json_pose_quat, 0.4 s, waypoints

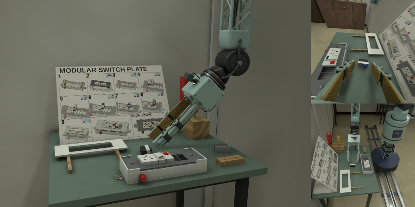R 513 -591 57, 70 -10 -71, -14 -99 0, 68. Camera 812 219 344, -33 -92 -20, -94 33 1
{"arm": {"position": [0.513, -0.591, 0.057], "rotation": [0.027, 0.921, -0.067, 0.382], "gripper": 0.068}}

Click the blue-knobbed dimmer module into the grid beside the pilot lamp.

{"arm": {"position": [0.524, -0.593, 0.029], "rotation": [0.028, 0.921, -0.068, 0.382]}}
